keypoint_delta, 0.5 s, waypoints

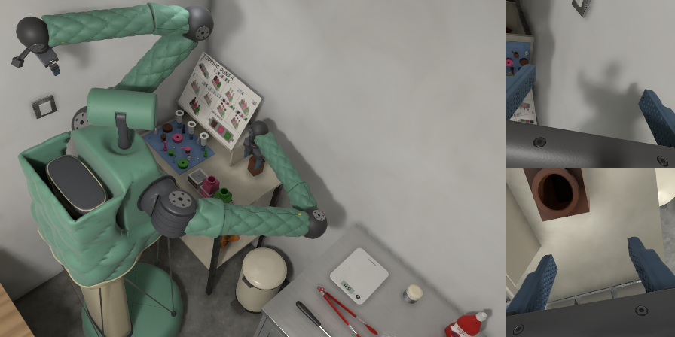R 227 1571 1358, -1 100 -1, 62 0 -79, 76. L -549 964 1192, -19 83 53, -68 -50 54, 110. Base. Camera 1713, 11 76 64, 99 -15 0

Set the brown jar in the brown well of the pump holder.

R536497553505500504501499500 L500500500500500499500500499 B500500500
